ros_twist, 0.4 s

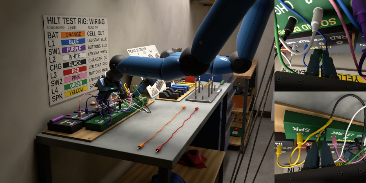R 615 -144 928, 58 34 -74, -50 86 0, 11. L 703 26 929, 58 -34 -74, 50 87 0, 11. Base. Camera 43 1092 1236, 41 -89 -22, -91 -42 -1

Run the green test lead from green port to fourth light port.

right_twist: {linear: {x: 0.002, y: -0.002, z: -0.017}, angular: {x: 0.00, y: 0.00, z: 0.00}}
right_gripper: {position: 0.000}
left_twist: {linear: {x: 0.000, y: 0.000, z: -0.020}, angular: {x: 0.00, y: 0.00, z: 0.00}}
left_gripper: {position: 0.000}
cmd_vel: {linear: {x: 0.000, y: 0.000}, angular: {z: 0.000}}
